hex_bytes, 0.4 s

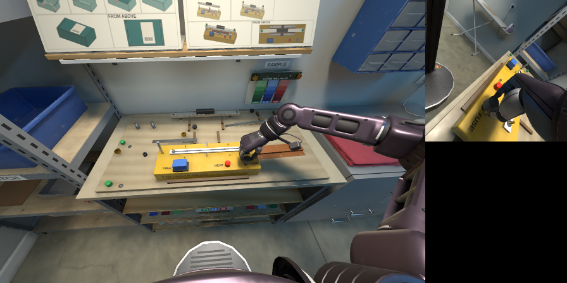R 126 428 293, 0 100 0, -99 0 -15, 10, tips 14 23 105, 12 55 106, 5 37 59, -8 35 52, -18 34 47. Base. Camera 542, 0 75 66, 100 0 0

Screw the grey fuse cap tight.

8058018057F88027FFCC57947D5801860826800800800800800800800800800800800800800
